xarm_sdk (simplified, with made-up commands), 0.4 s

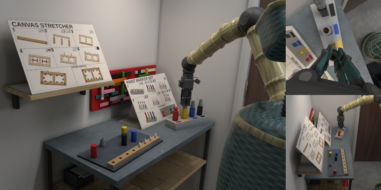R 768 -489 948, -1 1 -100, -81 59 1, 17. Base. Camera -167 715 1368, 71 -65 -25, -66 -75 5
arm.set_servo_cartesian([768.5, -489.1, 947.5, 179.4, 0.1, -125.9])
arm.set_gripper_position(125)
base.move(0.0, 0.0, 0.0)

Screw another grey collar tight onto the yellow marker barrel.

arm.set_servo_cartesian([767.4, -488.7, 946.8, 179.5, -0.1, -119.4])
arm.set_gripper_position(225)
base.move(0.1, 0.0, 0.0)
